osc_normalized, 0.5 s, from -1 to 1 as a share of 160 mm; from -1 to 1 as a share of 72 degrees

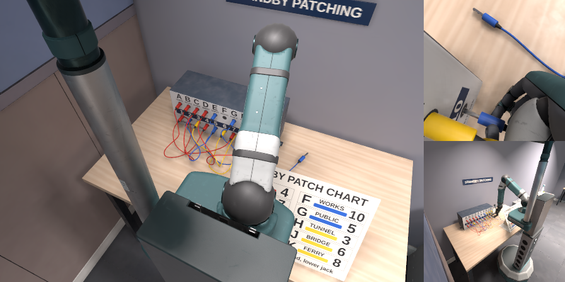R 474 112 53, 45 62 -64, -5 -70 -71, 2, tips 16 34 106, 18 58 108, 6 45 62. Base. Camera -233 -90 963, 56 33 -76, 46 -89 -5

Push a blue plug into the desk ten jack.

[0.073, 0.014, 0.003, 0.005, -0.022, -0.011, 1.00, 0.013, 0.053, -0.037, 0.011, -0.044, -0.037, 0.000, 0.000, 0.007, 0.000, 0.000, 0.000]
